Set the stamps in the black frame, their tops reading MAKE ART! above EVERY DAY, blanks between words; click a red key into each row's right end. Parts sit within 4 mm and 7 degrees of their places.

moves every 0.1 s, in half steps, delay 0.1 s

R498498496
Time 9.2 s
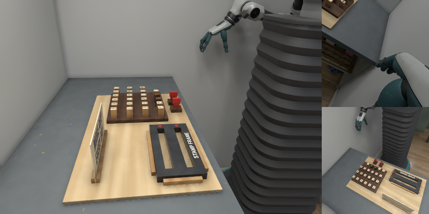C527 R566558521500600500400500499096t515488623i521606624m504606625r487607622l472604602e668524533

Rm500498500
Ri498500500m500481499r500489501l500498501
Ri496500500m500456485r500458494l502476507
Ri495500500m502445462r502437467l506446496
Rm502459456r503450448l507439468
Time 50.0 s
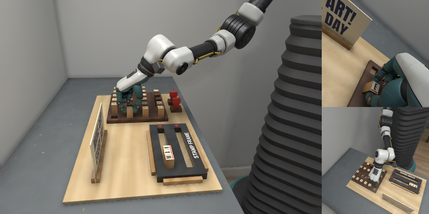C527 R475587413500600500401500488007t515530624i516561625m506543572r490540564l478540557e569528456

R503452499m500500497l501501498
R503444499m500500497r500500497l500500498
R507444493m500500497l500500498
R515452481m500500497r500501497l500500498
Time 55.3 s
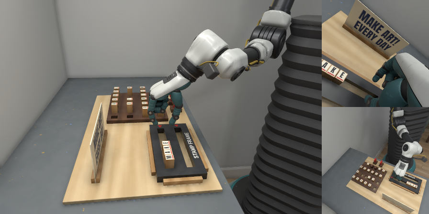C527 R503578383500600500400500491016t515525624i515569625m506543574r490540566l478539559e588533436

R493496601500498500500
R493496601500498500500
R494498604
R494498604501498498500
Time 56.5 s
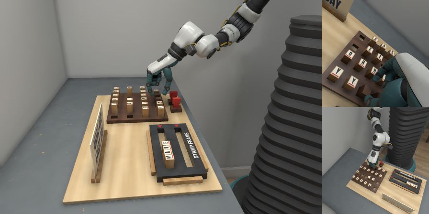C527 R499579434500600500401500488016t515525624i515569625m506543574r490540566l478539559e582529494

hold
R501498498
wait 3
R501498496
hold
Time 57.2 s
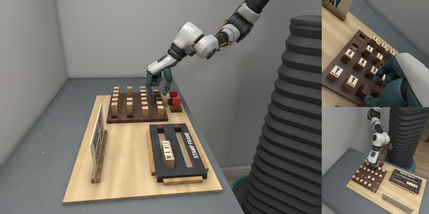C527 R499580434500600500401500488016t515525624i515569625m506543574r490540566l478539559e581528494

hold
hold
R501504498
R501514498
R501524498
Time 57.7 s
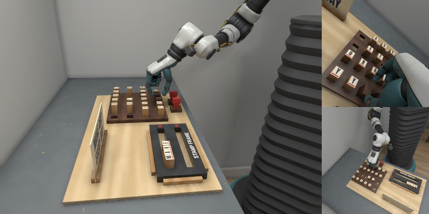C527 R498580434500600500401500488016t515525624i515569625m506543574r490540566l478539559e582529493

R501528498
R501522498
R501514498
R501506498
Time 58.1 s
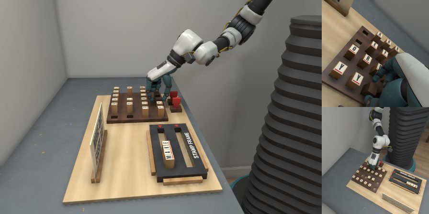C527 R498586434500600500401500488016t515525624i515569625m506543574r490540566l478539559e583531491

hold
hold
hold
Rt500504500i500496500
hold
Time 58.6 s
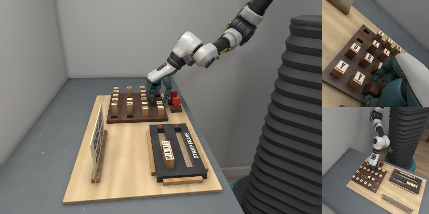C527 R498587434500600500401500488016t515525624i515569625m506543574r490540566l478539559e584531490

Ri500495500
Rt499503500i500495500
hold
Rt500503500
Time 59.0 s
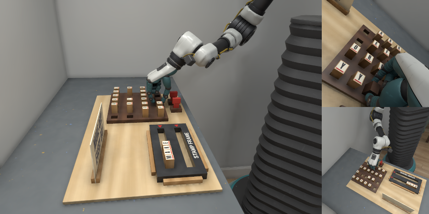C527 R498587434500600500401500488009t515529624i515563625m506543574r490540566l478539559e584531490

Rt500501500i500498499
Rt501505499i501493498m500500499r500500499l501500499
Rt501509498i502490497m500500497r500500497l501500497
Rt501510497i502490497
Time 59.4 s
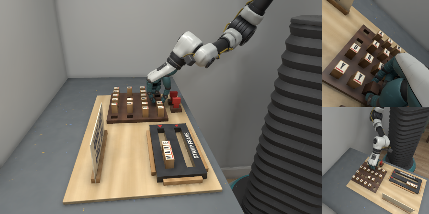C527 R498587434500600500401500488007t515530624i516561625m506543573r490540565l479539559e584531490

R501490498t501511497i501490497m500500497r500500497l501500497
R501478498m500500497r500500497l501500498
R501462498m500500497l500500498
R503448499m500500497r500500497l500500498
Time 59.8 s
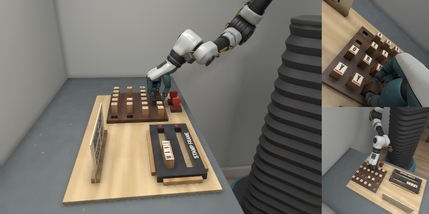C527 R498584434500600500401500488006t515530624i516561625m506544569r490540561l479539555e583531491

R503442495
R502448487m500500497r500501497l500501498
R502462468
R506476444m500500497r500501498l500501498
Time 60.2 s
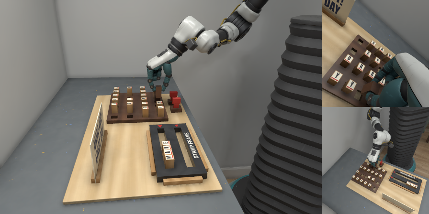C527 R498574432500600500401500488006t515530624i516561625m507544566r490540558l479540553e580528494

R509486422
R510494406
R509498396m500501498r500501499l500501499
R509498396
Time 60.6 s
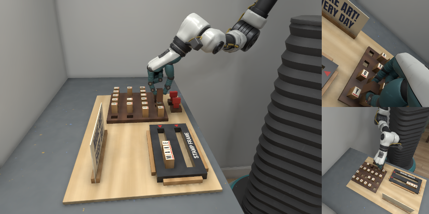C527 R500572416500600500401500488006t515530624i516561625m507544564r490541557l478541551e583534476

R510498398
R510498398r499502499
R511496397
R511496397
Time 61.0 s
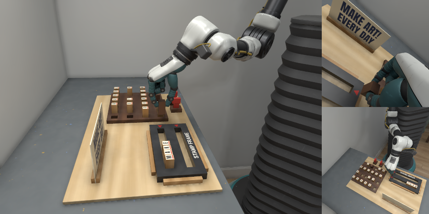C527 R501572394500600500401500488007t515530624i516561625m507545562r490543556l478542551e586536452

R511500407
R510506420
R508516441
R505528460
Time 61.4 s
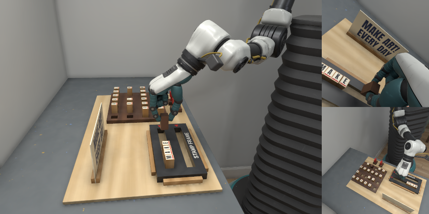C527 R503573375500600500401500488007t515530624i516561625m507545562r490543556l478542551e587531433

R504532479
R502530489
R503520495
hold
